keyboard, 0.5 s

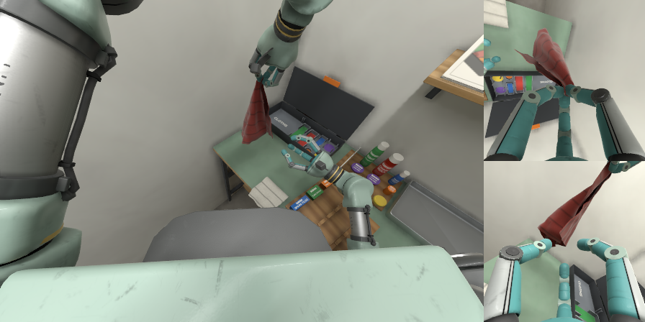R 173 470 377, -76 -6 65, 65 -17 74, 47, tips 0 -31 147, 27 16 146, -27 16 146. L 63 271 466, -18 90 39, -97 -24 9, 0, tips 0 9 145, 4 -5 144, -6 -3 144. Base. Head -3 56. Camera 1492, 0 83 56, 100 0 0

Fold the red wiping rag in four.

R> a4 s1 i1 e1 L> a2 w3 q5 z26
